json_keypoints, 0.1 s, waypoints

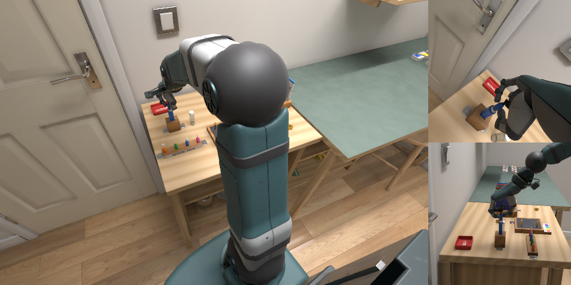R 608 -47 930, 0 0 -100, 99 -12 0, 0, tips 9 36 106, 27 57 108, 7 44 72. Camera 6 132 1424, 56 -35 -75, -53 -85 0
{"arm": {"points": [608.1, -47.4, 1049.8, 597.9, -46.0, 929.8, 617.8, -48.3, 929.8], "thumb": [9.0, 36.0, 106.1], "index": [27.4, 56.5, 108.2], "middle": [6.6, 43.8, 71.9]}}

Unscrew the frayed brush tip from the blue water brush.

{"arm": {"points": [608.6, -47.3, 1049.8, 595.5, -46.2, 929.8, 620.7, -49.0, 929.7], "thumb": [15.4, 32.2, 106.1], "index": [21.1, 62.2, 108.3], "middle": [6.6, 43.7, 71.8]}}
